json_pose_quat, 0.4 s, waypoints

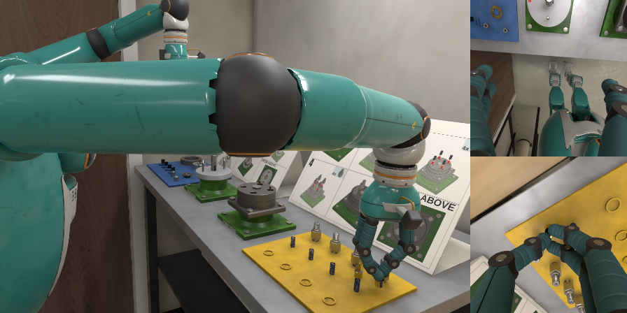R 572 -396 51, 1 2 -100, -89 46 0, 0, tips 0 -5 146, 12 8 147, -12 4 146. L 432 173 275, 0 0 -100, 0 -100 0, 126, tips 0 75 145, 12 -74 147, -12 -74 147. Base. Camera 109 -726 355, 48 85 -23, 87 -49 2
{"right": {"position": [0.572, -0.396, 0.051], "rotation": [0.007, -0.521, 0.853, 0.005], "gripper": 0.000, "thumb": [0.000, -0.005, 0.146], "index": [0.012, 0.008, 0.147], "middle": [-0.012, 0.004, 0.146]}, "left": {"position": [0.432, 0.173, 0.275], "rotation": [0.001, -1.000, -0.001, 0.000], "gripper": 0.126, "thumb": [0.000, 0.075, 0.145], "index": [0.012, -0.074, 0.147], "middle": [-0.012, -0.074, 0.147]}, "base": [0.000, 0.000, 0.000]}

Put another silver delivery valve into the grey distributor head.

{"right": {"position": [0.562, -0.343, 0.095], "rotation": [0.006, -0.477, 0.879, 0.007], "thumb": [0.000, -0.001, 0.144], "index": [0.012, 0.003, 0.145], "middle": [-0.012, 0.001, 0.146]}}
